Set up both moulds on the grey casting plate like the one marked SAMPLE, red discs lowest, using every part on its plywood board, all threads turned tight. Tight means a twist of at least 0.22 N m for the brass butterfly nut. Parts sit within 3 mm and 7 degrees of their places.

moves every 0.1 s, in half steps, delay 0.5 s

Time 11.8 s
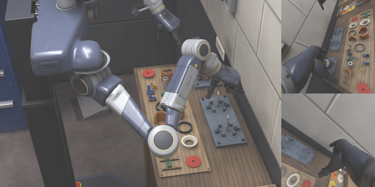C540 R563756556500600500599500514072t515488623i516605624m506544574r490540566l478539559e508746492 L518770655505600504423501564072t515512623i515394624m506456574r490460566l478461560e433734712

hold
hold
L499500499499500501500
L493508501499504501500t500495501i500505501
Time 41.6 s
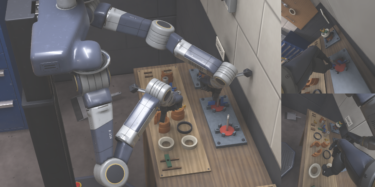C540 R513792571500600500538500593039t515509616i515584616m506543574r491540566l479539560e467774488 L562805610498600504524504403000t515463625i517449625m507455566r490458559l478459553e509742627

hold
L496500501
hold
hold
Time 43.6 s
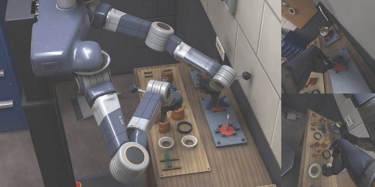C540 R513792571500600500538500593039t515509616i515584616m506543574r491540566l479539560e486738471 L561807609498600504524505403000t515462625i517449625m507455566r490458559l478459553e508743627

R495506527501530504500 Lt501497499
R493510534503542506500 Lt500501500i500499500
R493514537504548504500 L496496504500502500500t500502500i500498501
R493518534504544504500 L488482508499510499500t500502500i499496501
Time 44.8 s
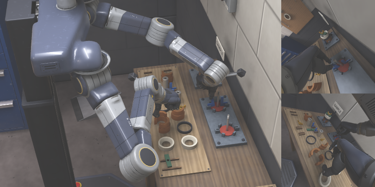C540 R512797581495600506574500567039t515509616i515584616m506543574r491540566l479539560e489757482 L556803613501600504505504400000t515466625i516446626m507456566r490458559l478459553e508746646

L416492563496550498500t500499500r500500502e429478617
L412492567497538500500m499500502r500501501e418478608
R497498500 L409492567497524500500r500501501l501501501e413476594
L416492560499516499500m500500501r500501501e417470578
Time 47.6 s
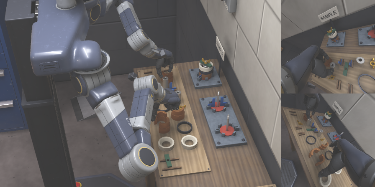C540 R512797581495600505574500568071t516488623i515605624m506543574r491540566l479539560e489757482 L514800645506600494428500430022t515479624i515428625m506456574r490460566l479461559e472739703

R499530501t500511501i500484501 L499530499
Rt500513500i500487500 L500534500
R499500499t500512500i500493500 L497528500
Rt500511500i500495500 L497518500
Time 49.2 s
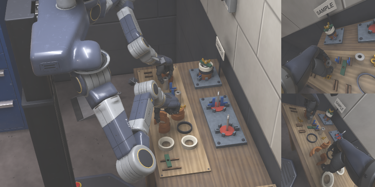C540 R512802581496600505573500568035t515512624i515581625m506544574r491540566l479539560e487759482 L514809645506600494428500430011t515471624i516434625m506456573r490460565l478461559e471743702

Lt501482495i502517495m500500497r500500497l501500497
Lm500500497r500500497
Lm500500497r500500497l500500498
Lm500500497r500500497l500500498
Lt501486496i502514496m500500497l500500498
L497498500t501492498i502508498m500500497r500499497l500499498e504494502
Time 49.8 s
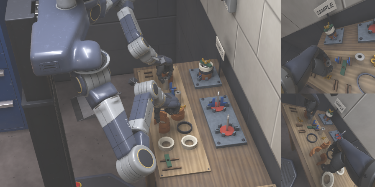C540 R512802581496600505573500568035t515512624i515581625m506544574r491540566l479539560e487759482 L514809645506600494428500430009t515470624i516436624m506456571r490460563l479461557e471743702

L497494500t500494498i501507498m500500497l500499498e504492502
L499474499i501507498m500500497e503490503
L500444500m500499498r499499499l500499499e501480507
L499418499t501493498l500499499e505470509
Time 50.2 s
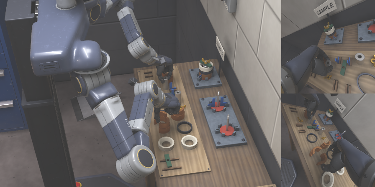C540 R512802581496600505573500568035t515512624i515581625m506544574r491540566l479539560e487759482 L514808645506600494428500430008t515469624i515436625m506456567r490460560l479461554e471743702

L499398499t501492498i501507498r500499499e510462507
L512396489t501493499i501506499r500499499e526466498
L535408475500498500500t501493498i501506498r500499499e556454477
L542436469t500507502i499493502m500501512r500502510l501502508e563444473
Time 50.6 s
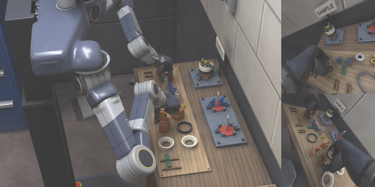C540 R512802581496600505573500568035t515512624i515581625m506544574r491540566l479539560e487759482 L514805645506600494428500430009t515470624i515436625m506456563r490459557l479459552e472740703

L525472479t500500501i500499501m500501510r500502509l501502507e536466483
L506494494t499508503i499493503m500500509r500501508l500502507e509490495
Lt500496499i500503499m500500502r500500501l500500502
Lt499504501i499499501m500500502r500500501l500500501
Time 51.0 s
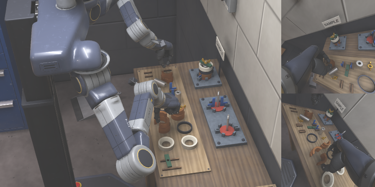C540 R512802581496600505573500568035t515512624i515581625m506544574r491540566l479539560e487759482 L516784643506600494429500430000t516461622i517444623m506455563r490458556l478459551e478731702

L496500501500516500500m500500501
L497504503501538501500
L498506507503554500500e432476545
L498506510503564500500
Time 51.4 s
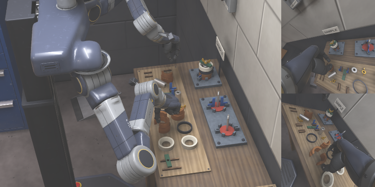C540 R512803581496600505573500568035t515512624i515581625m506544574r491540566l479539560e487759482 L522778640506600494429500429002t516465624i516440625m506456573r490460565l479461559e483727700

L495506510503570500500e404468544
L495506510501572499500e401464536
L495506510501572499500e409458526
R500500500t500501500i500498500 L497508508501572501500
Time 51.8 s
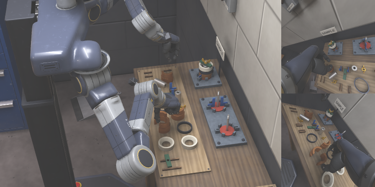C540 R512803581495600505573500568035t515512624i515581625m506544574r491540566l479539560e487759482 L521779640504600494417500444004t515467624i516439625m506457574r490460566l479461559e474724705

R508496523t500505500i500495500 L497508508503572500500
R520490553 L496506507501572499500e479422492
R525488576501498501500t500505500i500495500 L500504508500564497500e493436490
R526490580t500504500i500496500 L503504511500554497500e493488498
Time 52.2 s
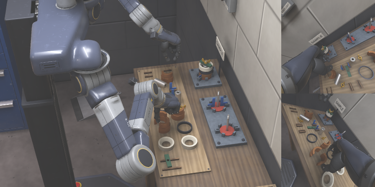C540 R512802581496600505573500568035t515512624i515581625m506544574r491540566l479539560e487758482 L521781643500600495400500492004t515467624i516440625m506457574r490460566l479461559e455716713

R526492580t500504500i500496500 L500506508500552497500e483550511
R529494588501500499500t500499500i499500500 L496506507500558497500
R531498597503498500500t500505499i500494499m500500499l500500499e555496593 L494508508501564499500
R530498590t500501500i500499500m500500499l500501500e547488582 L493514515501570499500
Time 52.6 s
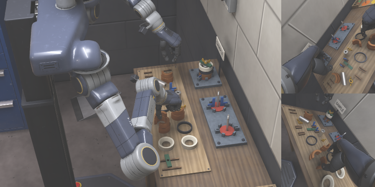C540 R515801589495600505573500568029t515516624i515577625m506543574r491540566l479539560e495763492 L520782644498600498410499544004t515467624i516440625m506457574r490460566l479461559e449702712

R526498571t500509499i501492499m500500498r500500499l500501499e532488566 L491522522500572497500
R514498541t500501500i500500501m500500501r500500501l500500501 L491530531502562496500
R504498513t500499500i500502500m500500501 L488536536503548497500
L489526524501528499500
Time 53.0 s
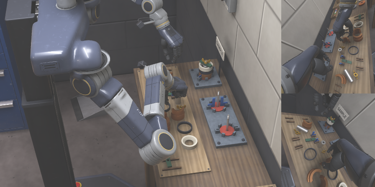C540 R521800608494600505572501569025t515519624i515574625m506543574r491540566l479539560e508764512 L520784646498600499436500577004t515467624i516440625m506457574r490460566l479461559e447714714

L494508508
hold
hold
hold
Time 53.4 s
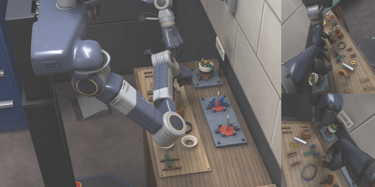C540 R526800621494600505572501570017t515524624i516569625m506543573r491540566l478539559e512762522 L518790653500600499479501598004t515467624i516440625m506457574r490460566l479461559e449726713

hold
hold
R499498496
hold
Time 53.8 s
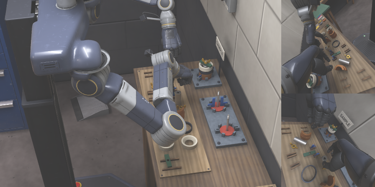C540 R526800621494600506572500570021t515522624i516572625m506543574r491540566l478539560e512763521 L517792655500600499487501599004t515467624i516440625m506457574r490460566l479461559e449727713

R499500496
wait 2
R501508499501504501500
R503518500503508500500
R501528499
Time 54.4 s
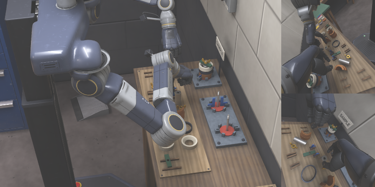C540 R526800621494600506572500570021t515522624i516572625m506543574r491540566l478539560e512763521 L517792655500600500487500599004t515467624i516440625m506457574r490460566l479461559e449727713

R500532497500502500500
R500528497
R499520499t500503500i500498500
Rt500511500i500490500
hold
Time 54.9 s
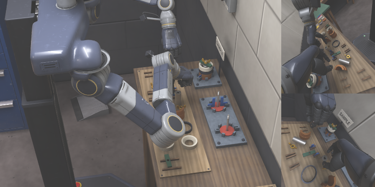C540 R527803621494600507574500567021t515522624i516572625m506543574r491540566l478539560e510765521 L517792655500600500487500599004t515467624i516440625m506457574r490460566l479461559e449727713

Rt500501500i499500500
Rt500504498i500496498m500500499r500500498l501500498
Rt501512496i502489496m500500497r500500497l501500497
Rt502517495i503484495
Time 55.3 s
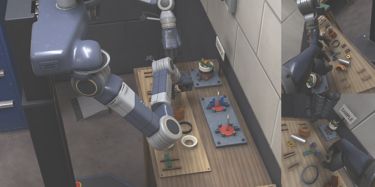C540 R527808621494600507574500567019t515523624i516571625m506543574r491540566l478539560e508767521 L517792655500600500487500599004t515467624i516440625m506457574r490460566l479461559e449727713

R499494499m500500497r500500497l501500497
R500486497t501516495i502484495m500500497r499500497
R509458495t501517495m500500497l501500497e520478498
R524428491500498500500m500500497r500500497e533462497
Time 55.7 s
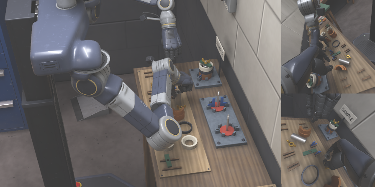C540 R527808621494600507574500567011t515529624i515565624m506543574r491540565l479539559e508767521 L517792655500600500487500599004t515467624i516440625m506457574r490460566l479461559e449727713

R540404487500496500500m500500497l500500498e537450495
R550396483500496500500t502517495i502484495m500500497r500501497l500500498e537442493
R567408478500494500500e533444488
R587430473500492500500m500500497r500501498l500501499e524452485
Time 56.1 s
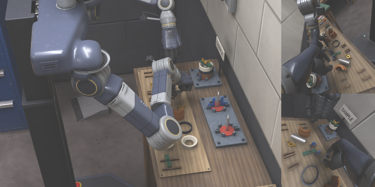C540 R527806621494600507574500567009t515530623i516564624m506544570r490540562l480539556e510765521 L517792655500600500487500599004t515467624i516440625m506457574r490460566l479461559e449727713

R603466469500492500500e513468485
R608496466501492499500e506480489
R594512469501494499500m500501499r499501499l500501499e503490494
R571512476501494499500e503494500
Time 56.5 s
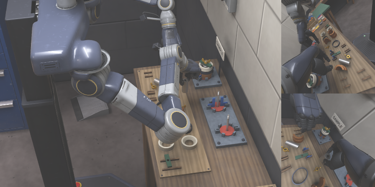C540 R537786618494600507573500569008t515531624i516565624m506544566r490540558l479539553e518753519 L517792655500600500487500599004t515467624i516440625m506457574r490460566l479461559e449727713

R536508488
R509502495r500501499l500501499
hold
hold
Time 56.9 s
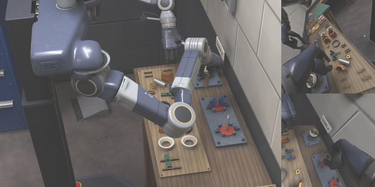C540 R559781612494600506568500573008t516531624i516565625m507544563r491541557l479540552e520748517 L517792655500600500487500599004t515467624i516440625m506457574r490460566l479461559e449727713

hold
hold
R497502497 L504522466
R496504496499502499500 L507542435e548520487
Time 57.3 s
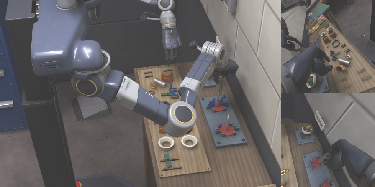C540 R567783610494600506567499575009t516531624i516565625m507545563r490542556l478541551e520748517 L517792655500600500487500599004t515467624i516440625m506457574r490460566l479461559e449727713

R496508496 L508548427
R499510496 L507542438
R497512497 L502524462
R497512497 L499506487
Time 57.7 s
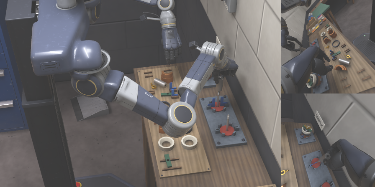C540 R566783610494600506567499575009t516531624i516565625m507545563r490543556l478542551e520748517 L518792655500600500486500599004t515467624i516440625m506457574r490460566l479461559e450728713

R496520498
R499526499
R499528499
R499524499
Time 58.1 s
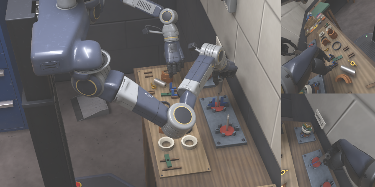C540 R566786609494600506567499574009t516531624i516565625m507545563r490543556l478542551e519750516 L520802640500600500487500599004t515467624i516440625m506457574r490460566l479461559e459733710

R497522497
R496522498
R497534497
R500546497e494512503
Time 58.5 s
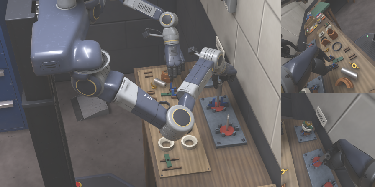C540 R566791609494600506567499574009t516531624i516565625m507545563r490543556l478542551e518752517 L520803640500600500487500599004t515467624i516440625m506457574r490460566l479461559e459733710

R500546497
R500538497
R497534497 L499500499
R494536497
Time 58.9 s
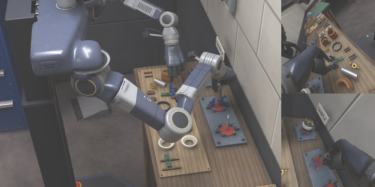C540 R566795609495600506567499574009t516531624i516564624m507545563r490543556l478542551e516755517 L519802640500600500487500599004t515467624i516440625m506457574r490460566l479461559e459733710

hold
R490532498
hold
hold
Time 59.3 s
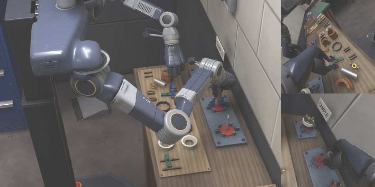C540 R567800609495600507567498574010t516529624i516563624m506546560r490543556l478542551e515756517 L519802640500600500487500599004t515467624i516440625m506457574r490460566l479461559e459733710

hold
hold
R490490504
R490474504
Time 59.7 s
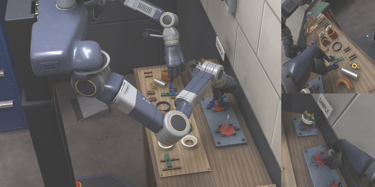C540 R567804608495600506568499574008t516531624i515563624m506545562r490543556l478542551e515758517 L520803640500600500487500599004t515467624i516440625m506457574r490460566l479461559e459733710

R491460505t502515495i503483494r500501500
R490452504
R490452504
R493454504
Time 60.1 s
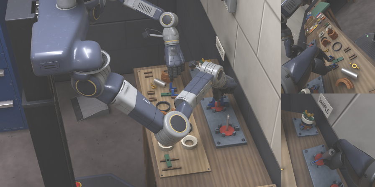C540 R567804608495600506568499574008t516531624i515564624m506545563r490543556l478542551e515757517 L520803640500600500487500599004t515467624i516440625m506457574r490460566l479461559e459733710

R496454501t503516495i503482494e514474500
R499458499t501509497i501495499
R500462497t500508497
R500468497t499492503i498510504m500499512r500497510l501497509
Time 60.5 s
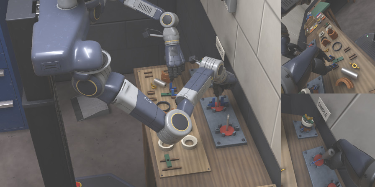C540 R567796609495600506568499574008t514532624i515564624m507545563r490543556l478542551e516754517 L520803640500600500487500599004t515467624i516440625m506457574r490460566l479461559e459733710

R497482497t499499501i499502501m500499510r500497508l501498508
Rt499491503i498507503m500500506r500499505l500499505
Rm500500502r500500502l500500502
R499498499m500500502r500500502
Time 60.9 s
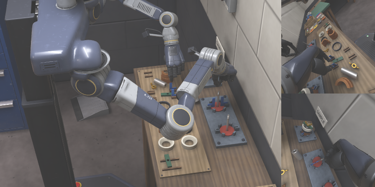C540 R566787609495600506567499574000t516542621i517552621m507545563r490543556l478542551e519750517 L520803640500600500487500599004t515467624i516440625m506457574r490460566l479461559e459733710

hold
Ri500501500l500500501
hold
hold
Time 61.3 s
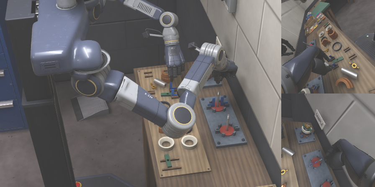C540 R566784609494600506567499574000t515536623i516559624m507544572r490541564l478539558e519749516 L520803640500600500487500599004t515467624i516440625m506457574r490460566l479461559e459733710

hold
hold
R474504472499504499500t500501500 L499508499
R448508445497506497500 L499518499
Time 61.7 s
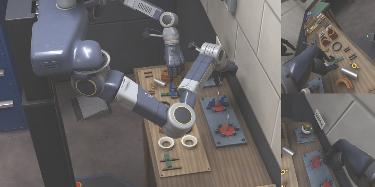C540 R566784609494600506567499574005t515532624i515561625m507543574r490541566l478539559e519749516 L520803640500600500487500599004t515467624i516440625m506457574r490460566l479461559e459733710

R431510425497508497500i500499500 L497526497
R423510416497510497500e444530426 L497530497501500499500
R420512413496510498500e434528425 L497526497
R419516414496510498500e425530430 L499518499t500496500i500504500
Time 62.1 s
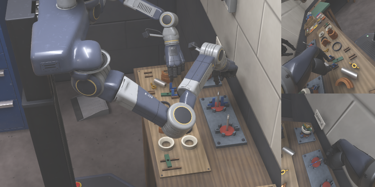C540 R566784609495600506568499574005t515532624i516561625m507544574r490541566l478539560e518750514 L520803640500600500487500599004t515467624i516440625m506457574r490460566l479461559e459733710

R420518416496510498500e415530434 Lt500495500
R422520417496510498500e408526441 Li501505500
R434518430496508498500 L499498499t500496500i501505500
R449514446496506498500 Lt500496500i501505500
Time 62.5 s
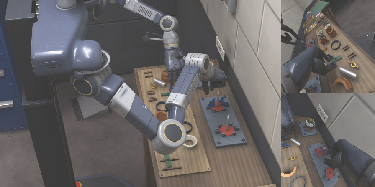C540 R551786592498600504572499569004t515533624i516561625m507544574r490541566l478539560e506757498 L520809640500600500487500599004t515467624i516440625m506457574r490460566l479461559e459737709

R471508470 Lt500496500i500505500
Lt500498499i500503499
Lt501495498i501507497m500500498r500499498l500500499
R499500501499500501500 Li501505498m500500497r500500497l501500497
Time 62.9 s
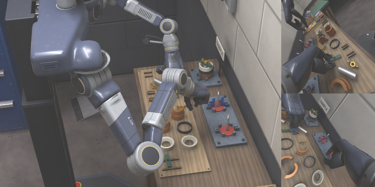C540 R535790574500600502577499563004t515533624i516560625m507544574r490541566l478539560e486763485 L520811640500600500487500599000t515463624i516444626m506457574r490460566l479461559e459738709

L499496501i500502499m500500497
L499488499t500493498i500502499m500500497r500500497
L506464492m500500497r500500497l500500498
L516436479e525464501
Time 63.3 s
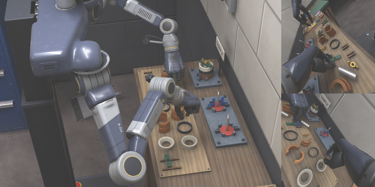C540 R530792569501600501579499562004t515533624i516560625m507544574r490541566l478539560e481764483 L520810640500600500487500599000t515462625i516448626m506457574r490460566l479461559e459738709

L529418461499498501500m500500497r500499498l500499498e548454493
L542408446e563454485
L550404439497496500500e569454476
L553410436e569456471
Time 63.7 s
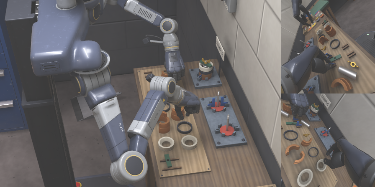C540 R530792569500600500579500562004t515533624i516560625m507544574r490541566l478539560e481764483 L520809640500600500487500599000t515463625i517449625m506456570r490460562l479461556e460736709

L560438424496496498500e579472455
L570468414496496498500e586492440
L577488407496496498500e590504426
L579498406496496498500e583504422
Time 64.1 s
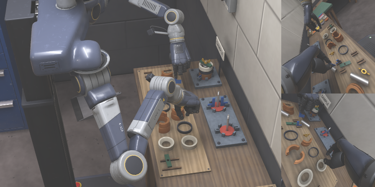C540 R530792569500600500579500562004t515533624i516560625m507544574r490541566l478539560e481764483 L528791631500600500486500599000t515463625i517449625m506456567r490459560l479460554e472726706

Re503502500 L577500407496496498500e576506414
L577498407496494498500e569512404
L577500407e559508400
L576506409497496497500e552510392
